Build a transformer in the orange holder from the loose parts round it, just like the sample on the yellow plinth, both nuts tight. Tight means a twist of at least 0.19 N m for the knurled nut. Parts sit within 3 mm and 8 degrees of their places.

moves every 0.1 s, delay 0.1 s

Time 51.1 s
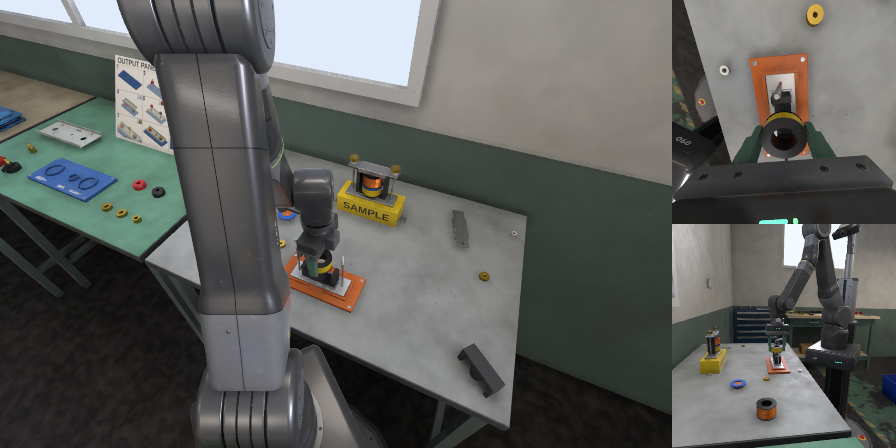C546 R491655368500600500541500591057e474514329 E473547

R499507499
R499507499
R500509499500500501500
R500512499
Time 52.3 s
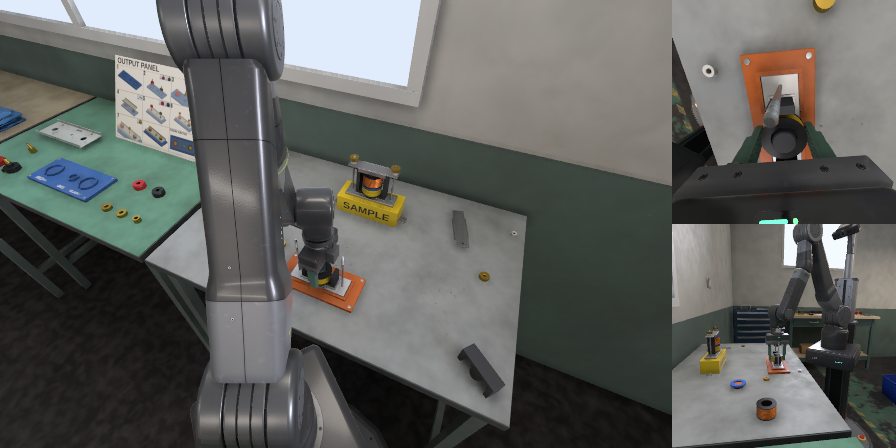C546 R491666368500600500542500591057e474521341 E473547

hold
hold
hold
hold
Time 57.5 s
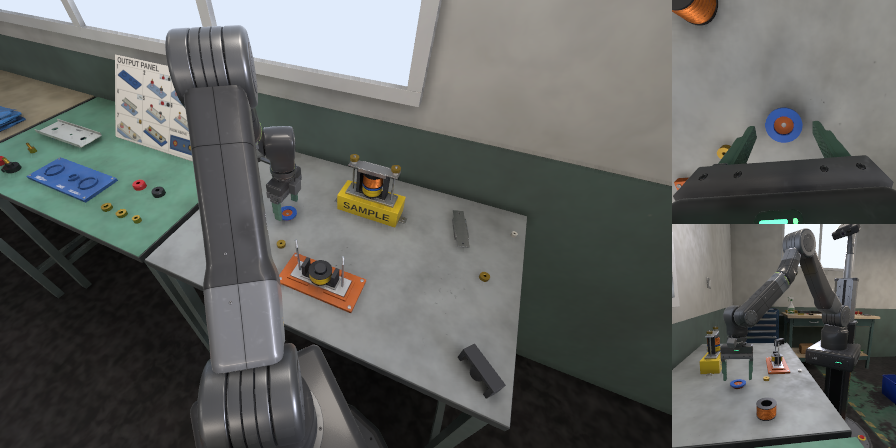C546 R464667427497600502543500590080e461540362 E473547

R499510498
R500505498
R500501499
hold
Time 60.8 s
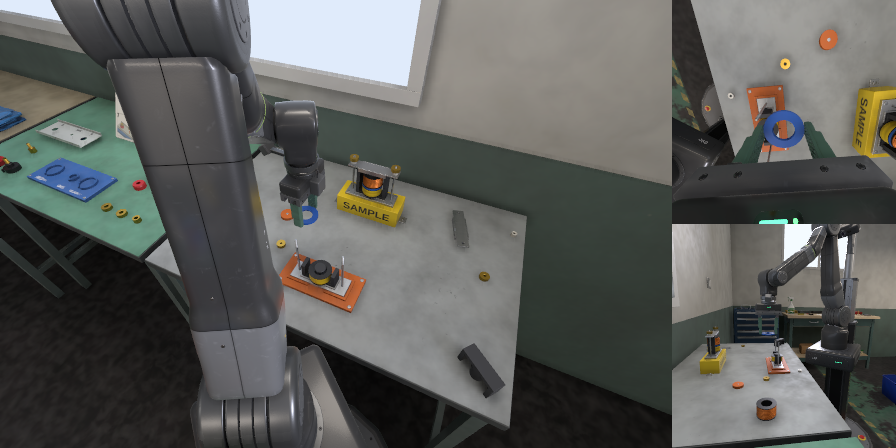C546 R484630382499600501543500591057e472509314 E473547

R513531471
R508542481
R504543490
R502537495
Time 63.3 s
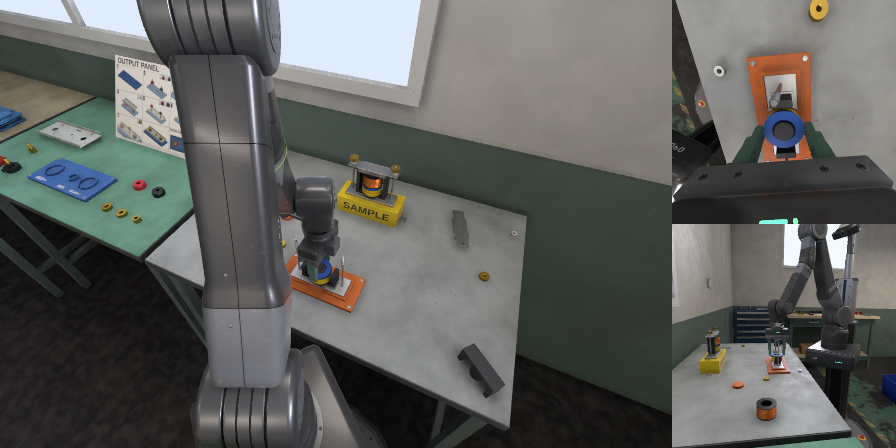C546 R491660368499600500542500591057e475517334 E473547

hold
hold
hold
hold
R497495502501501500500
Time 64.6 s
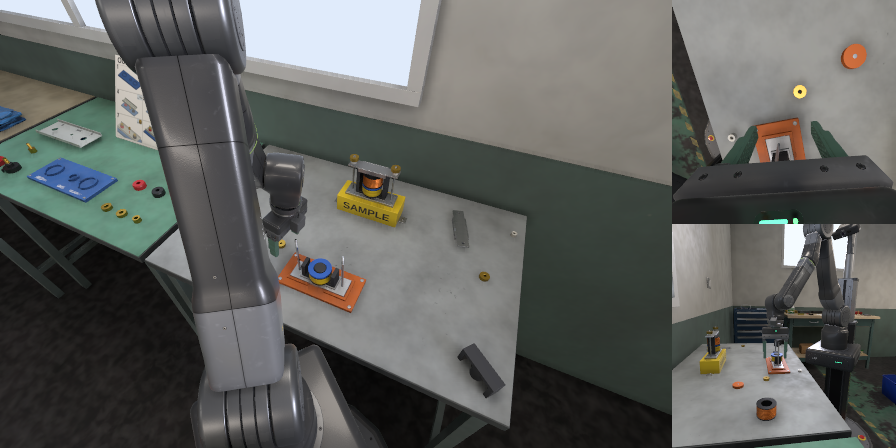C546 R466654386486599508553500585076e467517333 E473547

R455499532505507508503
R455499533505507508500
R455499532506506507500
R455499532506506507500
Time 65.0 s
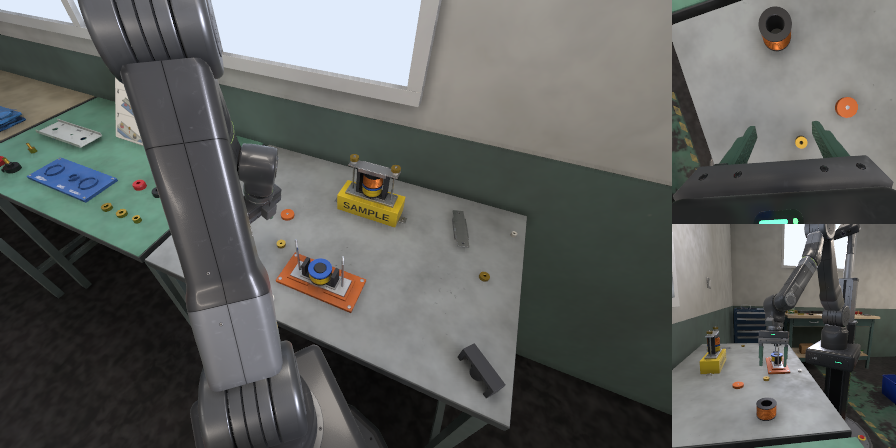C546 R446654400477596517561500579079e459520337 E473547

R456500532506506507500
R457500532506506507500
R457499532506506507500
R460499529506506506500
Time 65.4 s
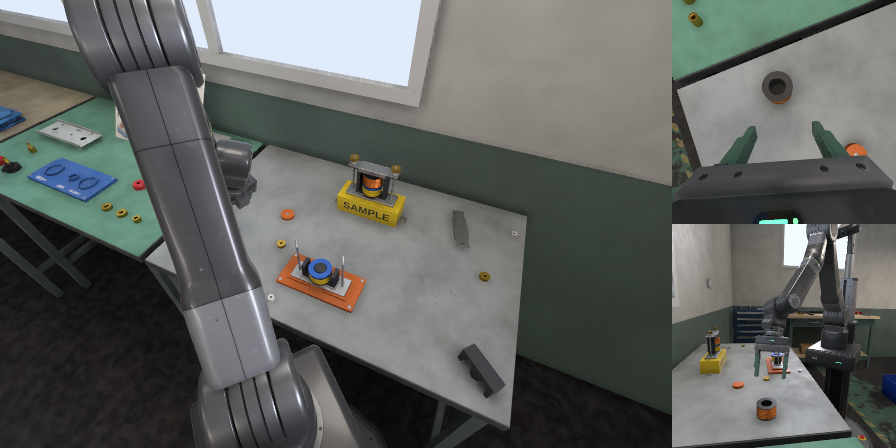C546 R426654415470591528568500574079e451525342 E473547

R465499525506505505500
R475498518504504504500
R486499511502502503500
R494499505502501501500
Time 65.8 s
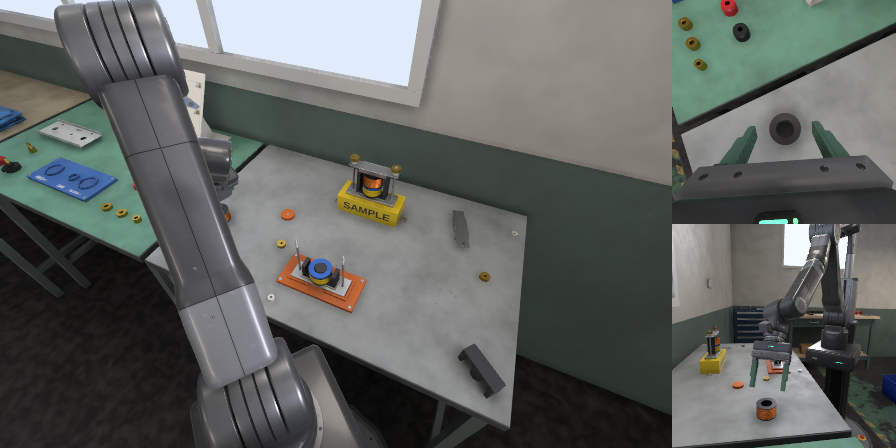C546 R412654425466587536573500569079e444530346 E473547

R499499501
hold
hold
hold
hold
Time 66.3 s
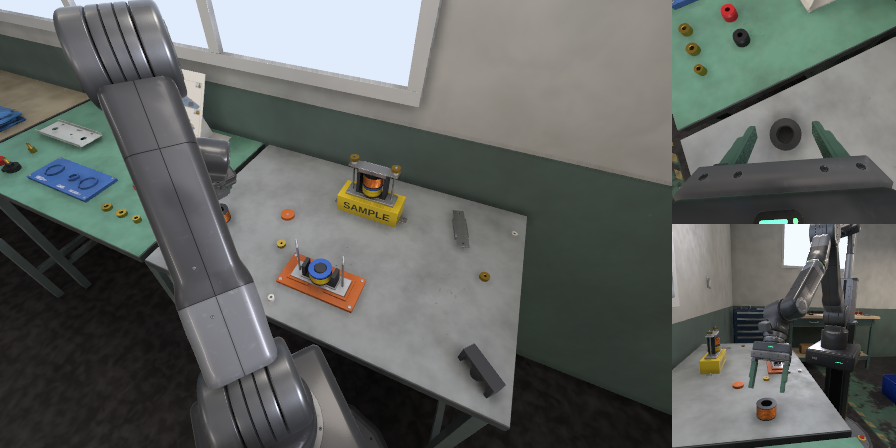C546 R412654425466587537573499568079e443530346 E473547

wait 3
R500504499
R500510499
R500518500
R501524500499500501500
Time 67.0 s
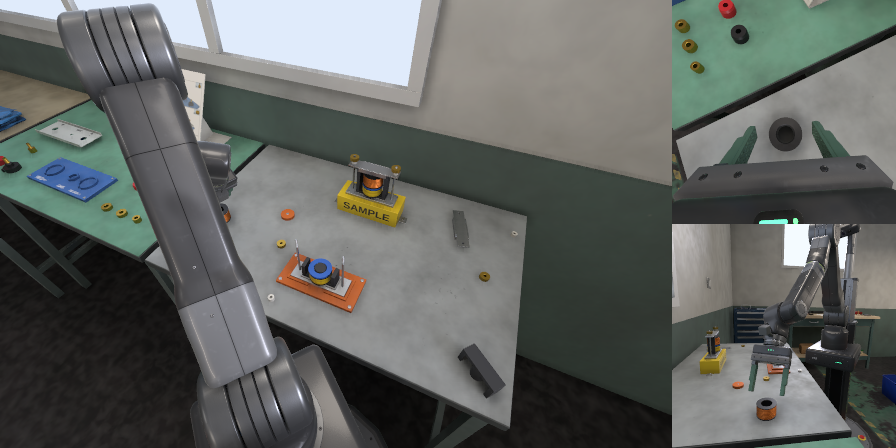C546 R412659426466587537573499569079e442533349 E473547

R501525499
R501520499
R500514499
R500509499
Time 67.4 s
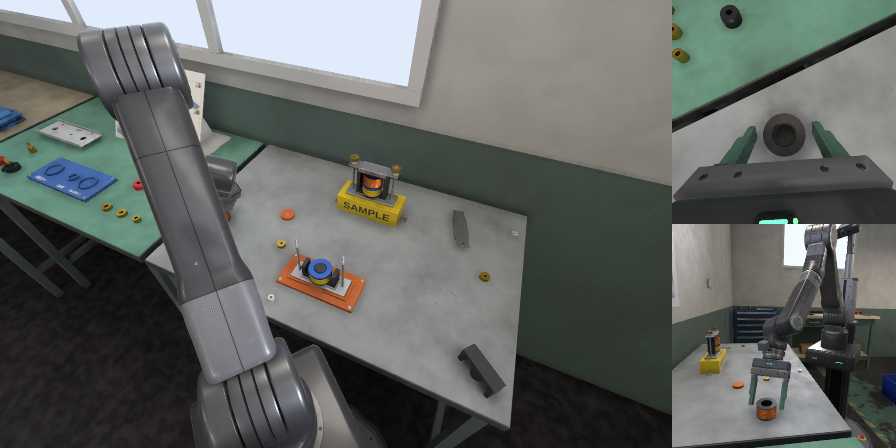C546 R412668425466587536573501569079e440538354 E473547

R501505499
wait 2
R500499499500500500460
R500499499500500500460
R500499499500499500460
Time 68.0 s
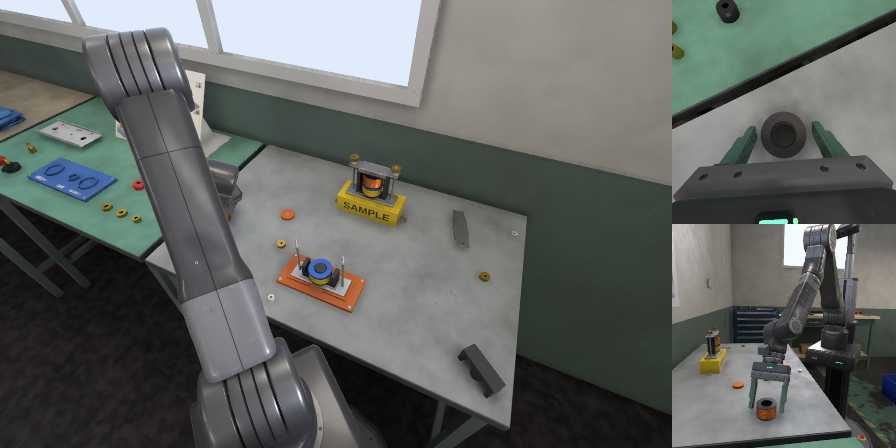C546 R412670425466587536573501569079e440539355 E473547

hold
R500499500500500500460
R500499500500500500490
R500499499501500500490
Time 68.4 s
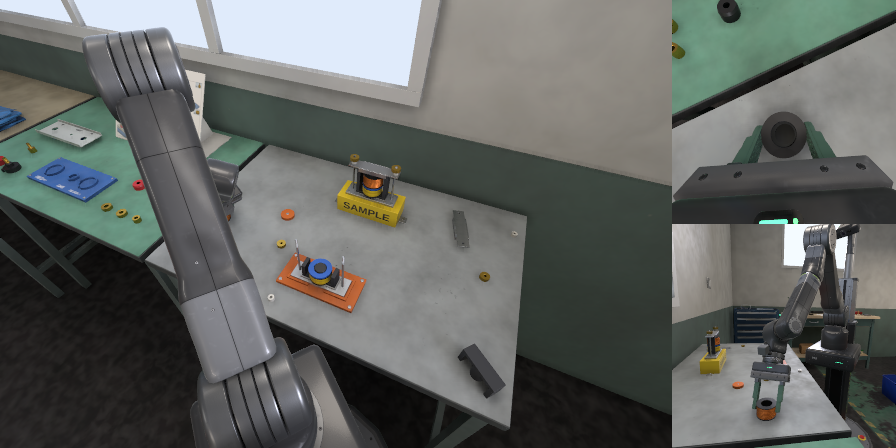C546 R412670426465587535572501569057e440539355 E473547

R500499499501500500490
R500499499500500500500
hold
hold
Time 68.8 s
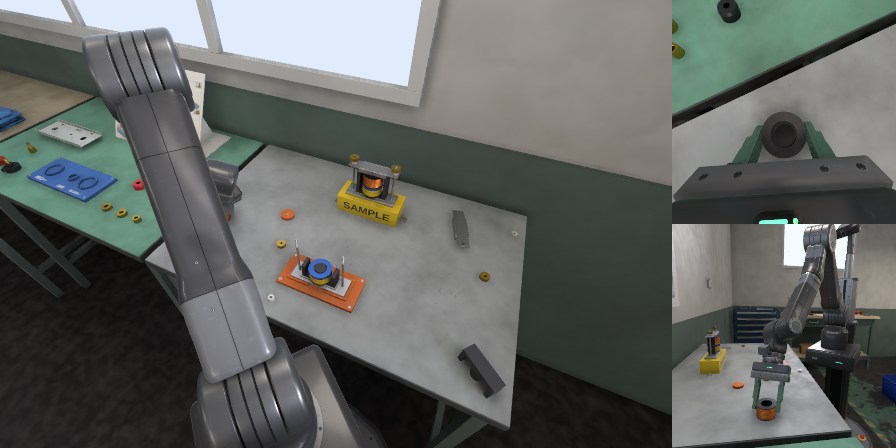C546 R412670425465587536572500569057e440539355 E473547

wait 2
R502494498
R506488495
R514479490500498500500
R522472483500497500500
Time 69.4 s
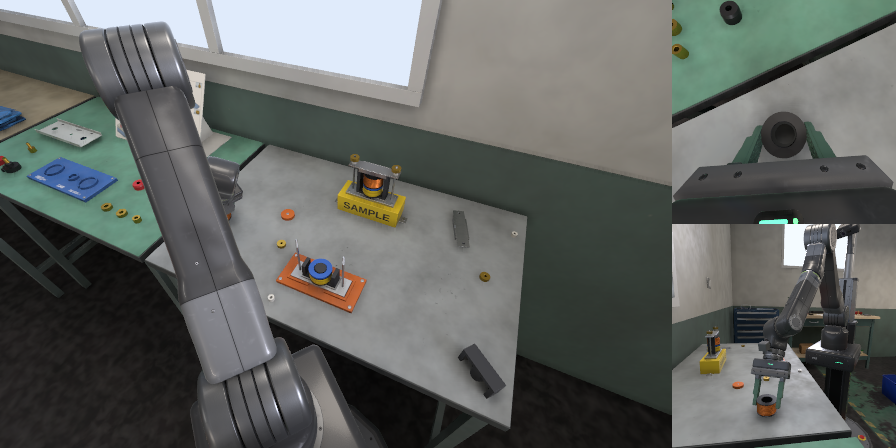C546 R415665423465587535571500570057e443535352 E473547

R529469478500496500500
R533469475500495500500
R535470474500495500500
R536471474500495500500
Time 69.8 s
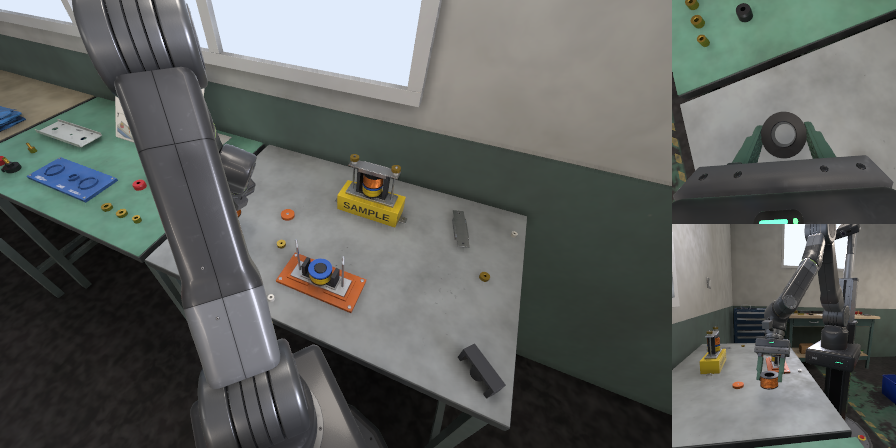C546 R429652413463587533567500575057e455523341 E473547

R536472473500495500500
R536472473500495500500
R536473472500495500500
R537473472500495500500
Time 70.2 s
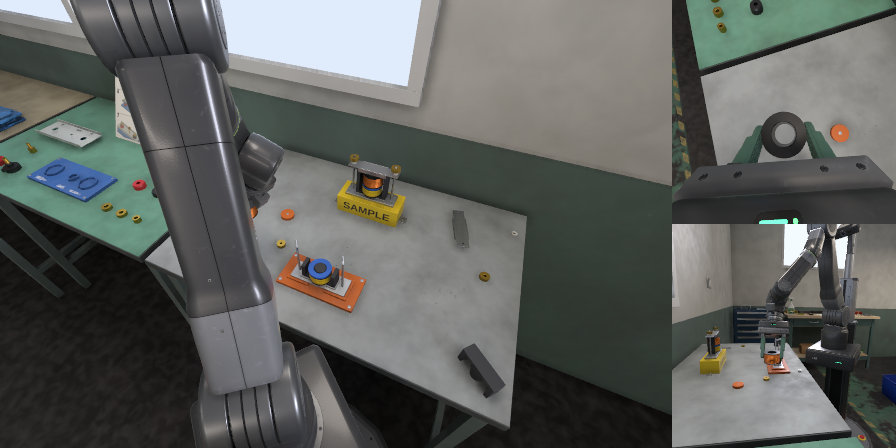C546 R443641403460587531562500579057e463516331 E473547

R537473472499495500500
R537474472499495500500
R538476472500495500500
R539479471500494500500
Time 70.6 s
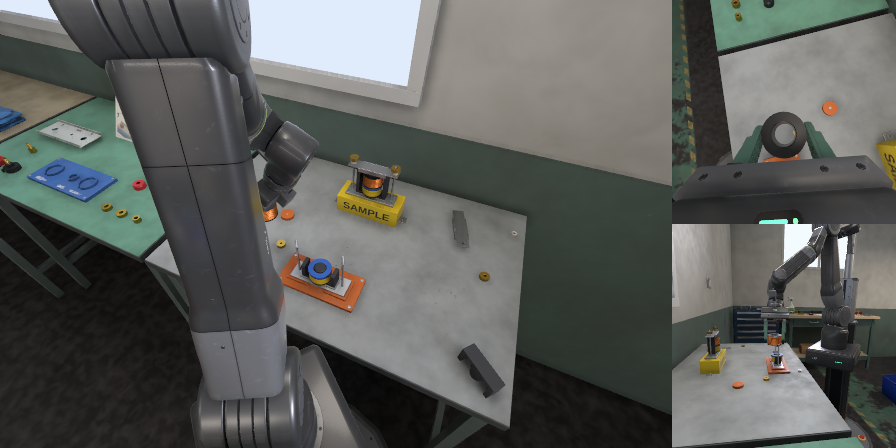C546 R461629389458586527555500584057e474508312 E473547

R540484470500494499500
R541491470500494499500
R540503470500494500500
R537516472499495500500
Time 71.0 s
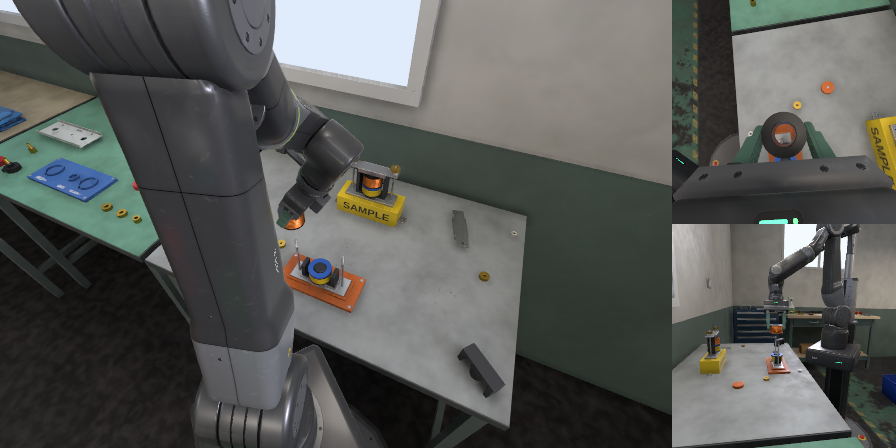C546 R477625378456587524548500588057e477506304 E473547

R529531478499496500500
R521542485500497500500
R512543491
R506538494
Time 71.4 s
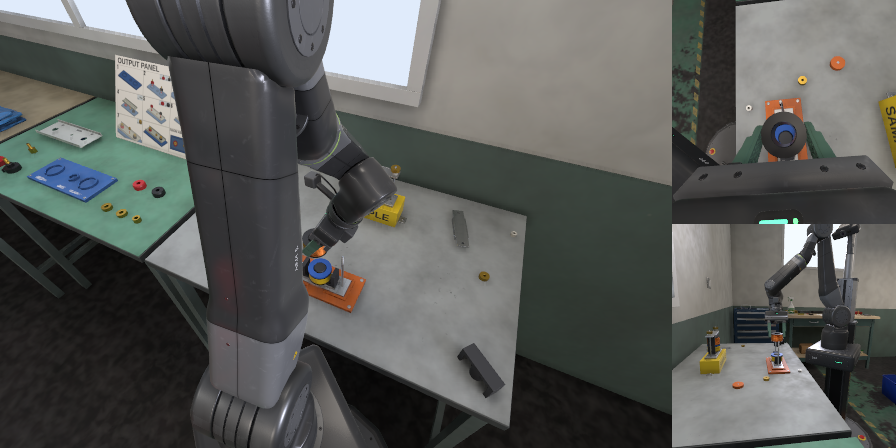C546 R488640369454586522543500590057e485509313 E473547

R502528497
R501517498
R500506499
R499500499500499499500
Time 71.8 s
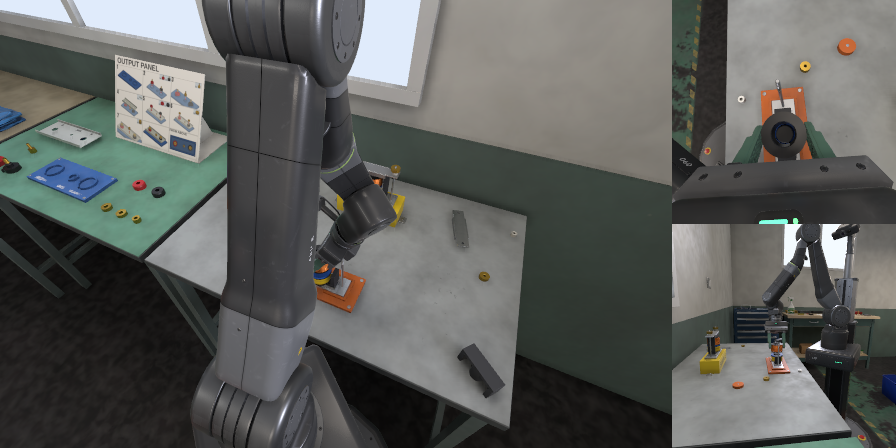C546 R489651368454586521543500590057e491514326 E473547

R499499499
R500499499500500500500
hold
hold
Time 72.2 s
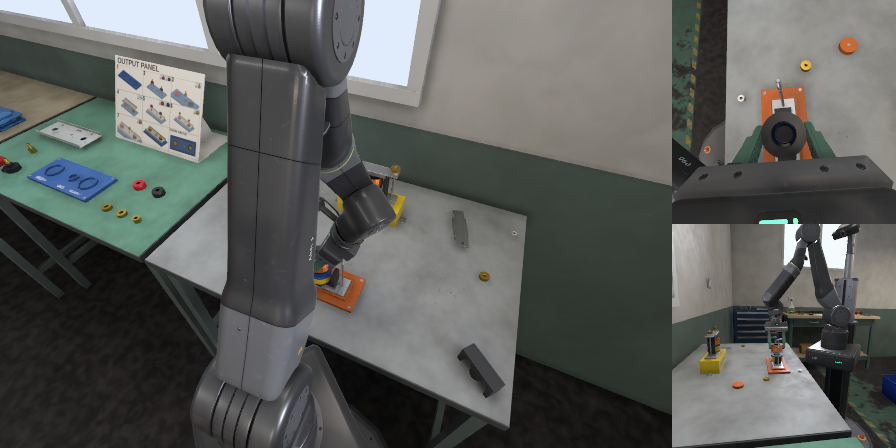C546 R489651369455587521542500591057e491514326 E473547

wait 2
R499503499
R499508499
R499508499
R499506499
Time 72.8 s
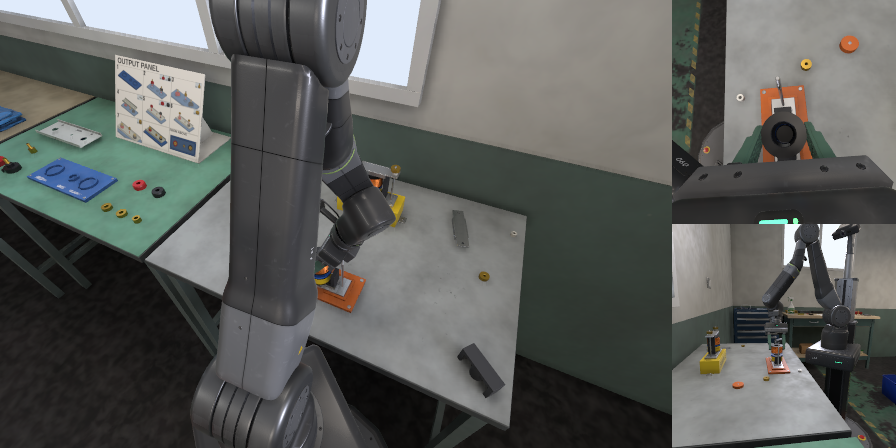C546 R489653369455587521542500591057e492515328 E473547

R499503499
hold
hold
R499500499500500500515
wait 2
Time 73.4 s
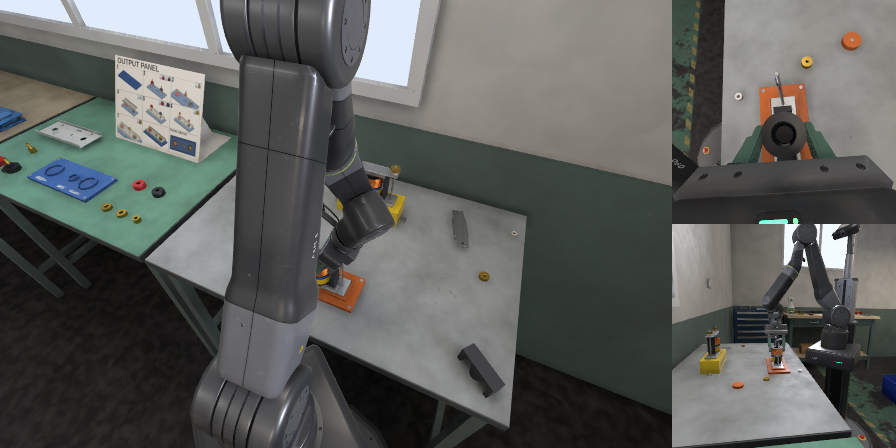C546 R489655368455587521542500591057e493516330 E473547

hold
hold
hold
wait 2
R502496497
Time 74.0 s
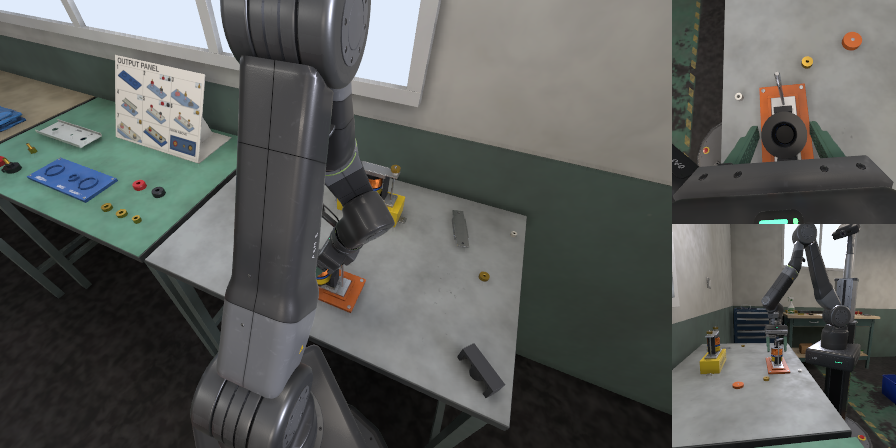C546 R489655368455587521542500591072e493517330 E473547

R507492494500502500497
R517490488500505500500
R527491481500507499500
R535493476499508499500
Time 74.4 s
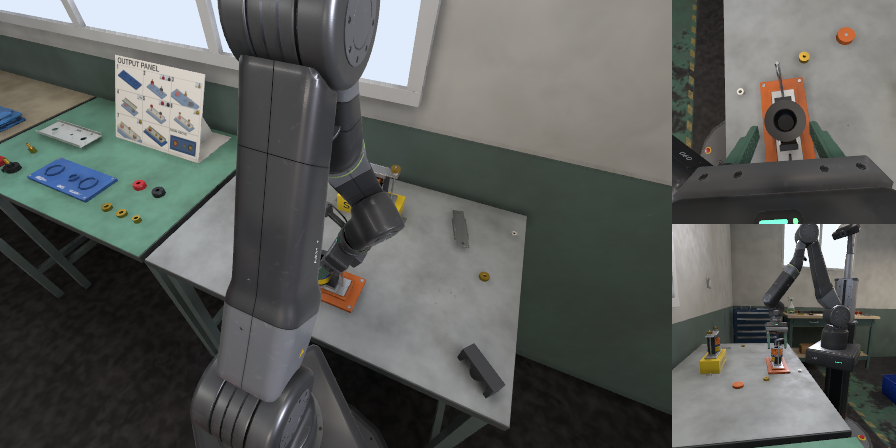C546 R497651363456587524548500588069e495514324 E473547

R539495473499509499494
R541498472499510499500
R542499471499511499497
R542500471499511499500
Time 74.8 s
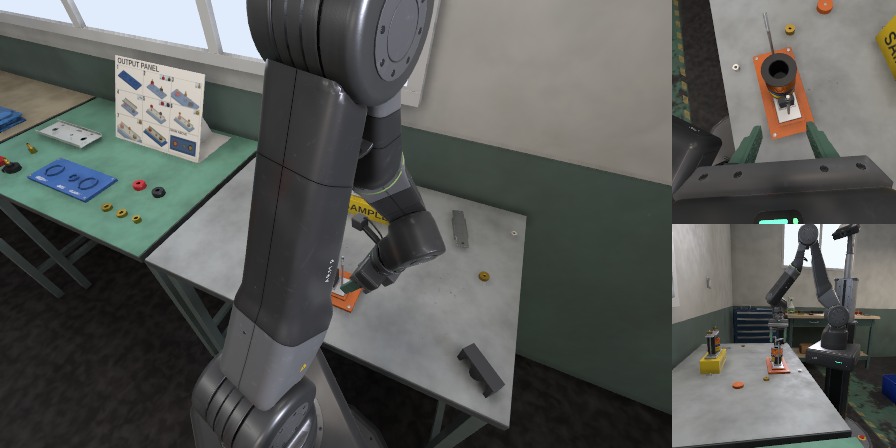C546 R512650353460587528559501581060e501513317 E473547

R541500471499510498497
R541501472499510498500
R542502472499510499497
R543502472499511499500
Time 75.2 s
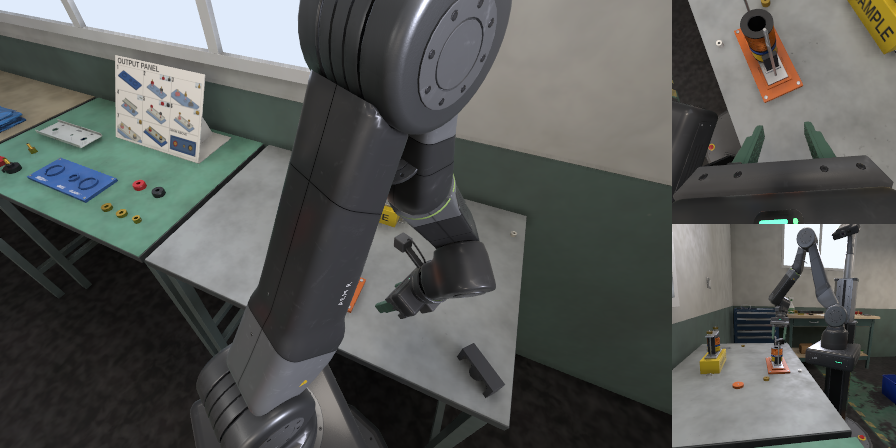C546 R531650340467588534571500570054e510514310 E473547

R542502471499511499500
R541501471499510499500
R542502472499510499500
R543502472499511498500
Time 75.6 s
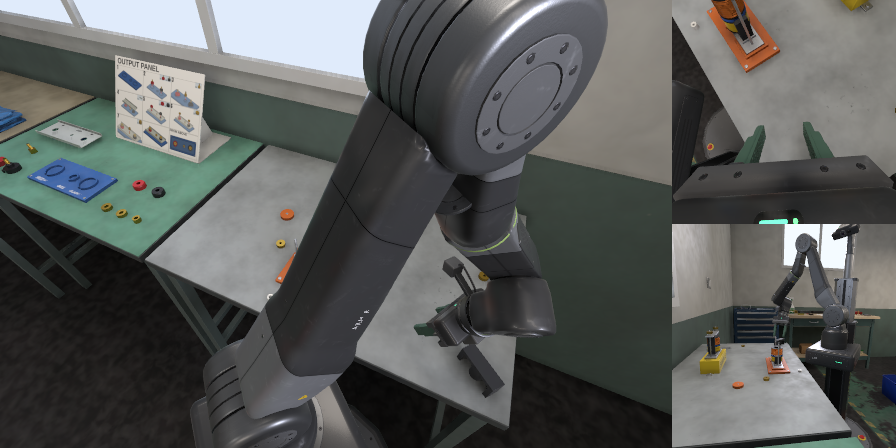C546 R550651328473589538582501558054e520516303 E473547

R541501472499510499500
R537501474498509499500
R532502479498508499500
R522501486499506499500
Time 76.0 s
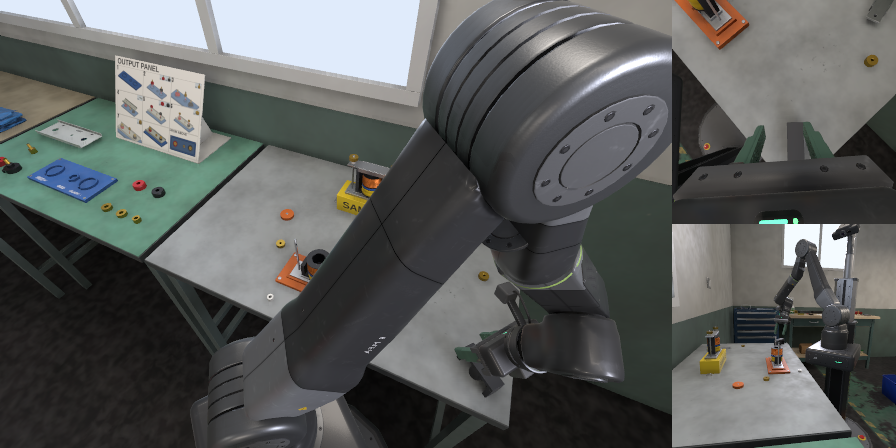C546 R568652316480589540589500545054e528520296 E473547

R512500491500504499500
R505499496
hold
hold
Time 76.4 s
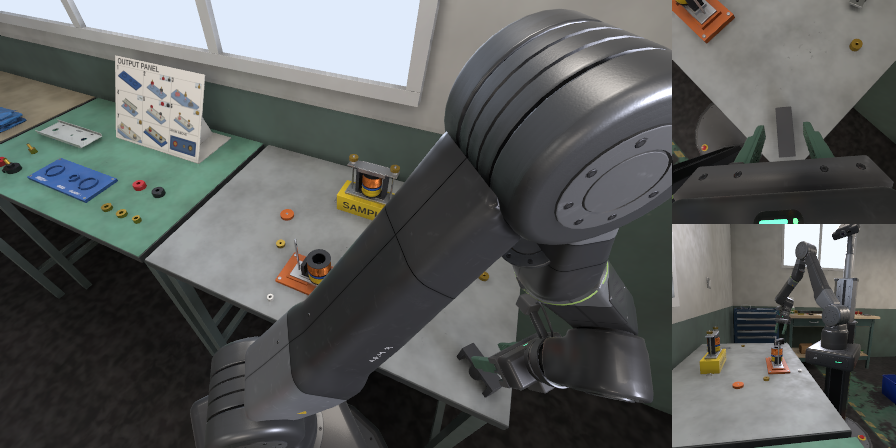C546 R573652312482590541592500540054e531521294 E473547

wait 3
R498500501
hold
R498499501
hold
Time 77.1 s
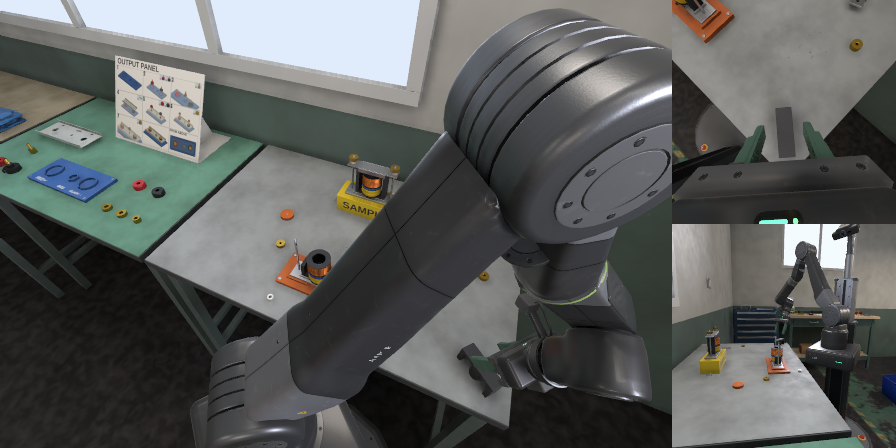C546 R573652312482590541592500540054e531521294 E473547

hold
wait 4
R499506501
R499513500
R499520500
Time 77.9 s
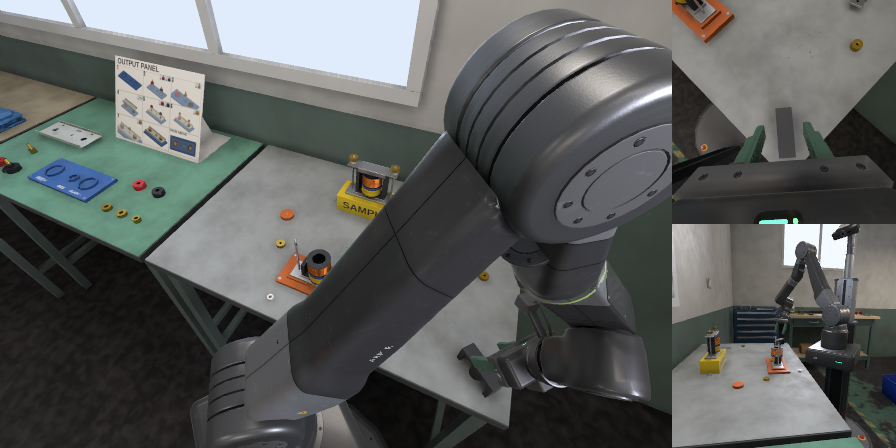C546 R573654313482590541592500540054e534523294 E473547

R499523500
R499520500
R499513500
R499506500
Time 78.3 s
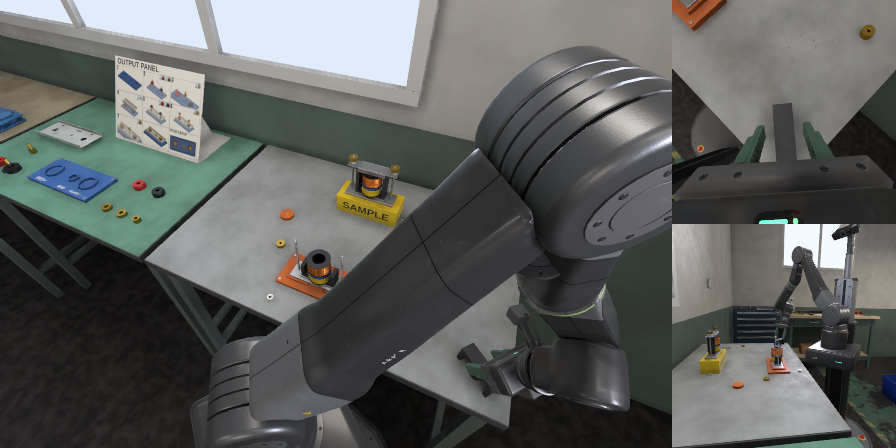C546 R573663312482590541592500540054e540527295 E473547

hold
hold
R499499500499500500460
R499499500499500500460
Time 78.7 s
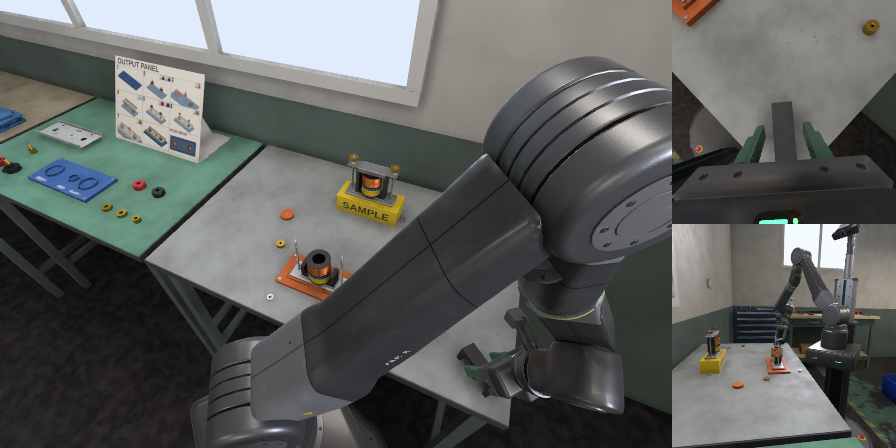C546 R573664312482590540592500540054e540528295 E473547

R499499501500500500460
hold
hold
R498500500500500500467
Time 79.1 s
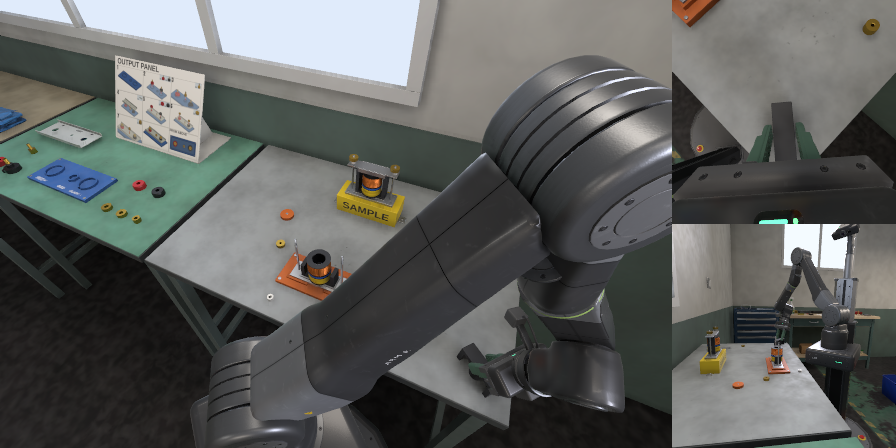C546 R573664312482590540592500540030e540528295 E473547

hold
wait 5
R499494501
R497486502500499500500
R492474505500498500500
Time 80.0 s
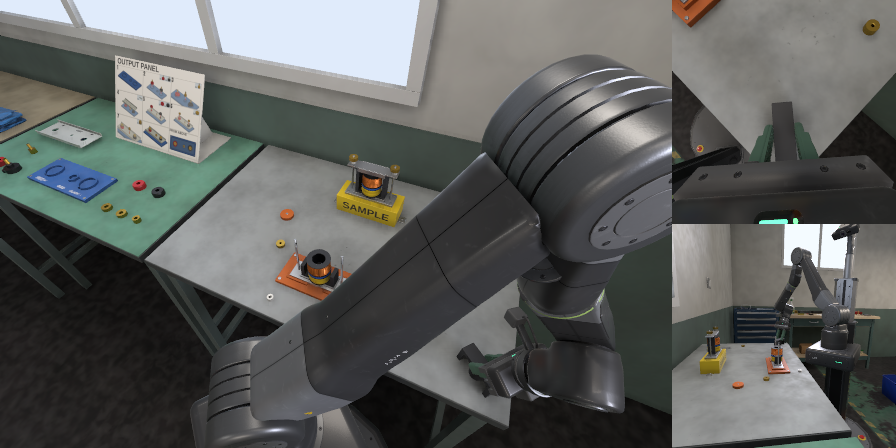C546 R573663312482590540592500540030e540527295 E473547

R484465510500496500500
R473466518500493500500
R464473524500491500500
R459477528500490500500
